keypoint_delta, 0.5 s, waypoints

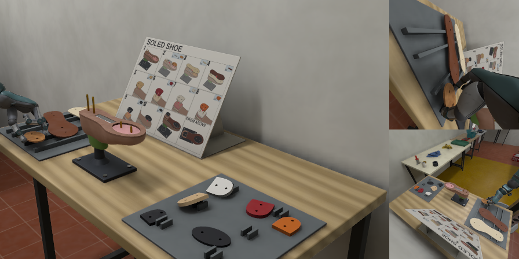R -448 482 1156, 41 81 -41, 72 0 70, 29, tips 15 17 124, 16 78 125, 7 44 64. Base. Camera 1306, 0 37 93, 100 0 0

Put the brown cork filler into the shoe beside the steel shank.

R520442510513501513491501493t500508499i501492499m500500499
